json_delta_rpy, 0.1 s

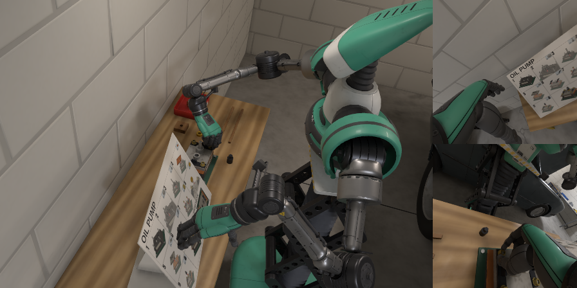R 405 -135 85, 1 0 -100, -78 62 0, 2, tips 17 35 123, 16 61 125, 6 43 66, -9 41 59, -22 40 53. L 373 465 342, 0 0 -100, -100 0 0, 96, tips 15 12 123, 21 -106 124, 4 -106 125, -13 -107 122, -28 -104 102. Base. Camera 390 1023 1132, 0 -74 -67, -99 -9 11

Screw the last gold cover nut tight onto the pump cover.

{"right": {"position": {"x": 0.3, "y": 0.6, "z": 0.9}, "rotation": {"roll": -0.1, "pitch": 0.3, "yaw": 2.3}, "grip": 0.00, "thumb": {"thumb_x": 0.5, "thumb_y": 5.8, "thumb_z": -2.2}, "index": {"index_x": 0.9, "index_y": -6.4, "index_z": -2.2}, "middle": {"middle_x": 0.0, "middle_y": 0.0, "middle_z": -2.0}, "ring": {"ring_x": -1.0, "ring_y": -0.1, "ring_z": -1.2}, "little": {"little_x": 0.0, "little_y": 0.0, "little_z": -1.0}}}
